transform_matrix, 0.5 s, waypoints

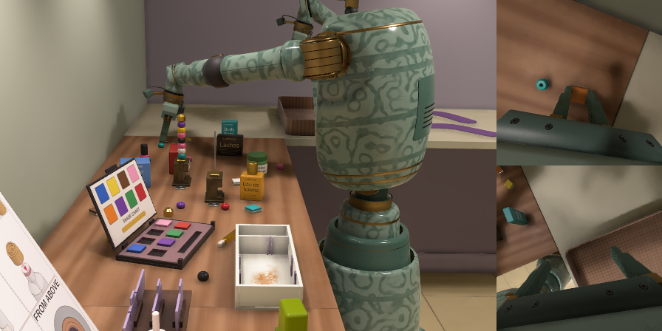R 409 -281 238, 25 9 -97, 34 -94 0, 110. L 684 104 20, 21 14 -97, 57 -82 0, 28. Base. Camera -485 1662 499, 46 -84 -28, -88 -48 2
right matrix: 0.908 0.339 0.248 0.409 0.327 -0.941 0.086 -0.281 0.262 0.003 -0.965 0.238; gripper: 0.110
left matrix: 0.796 0.568 0.207 0.684 0.551 -0.823 0.141 0.104 0.250 0.002 -0.968 0.020; gripper: 0.028
base: 0.000 0.000 0.000

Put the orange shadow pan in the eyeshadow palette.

right matrix: 0.908 0.338 0.248 0.409 0.327 -0.941 0.086 -0.281 0.262 0.003 -0.965 0.239
left matrix: 0.796 0.568 0.208 0.683 0.550 -0.823 0.141 0.106 0.251 0.002 -0.968 0.087; gripper: 0.023
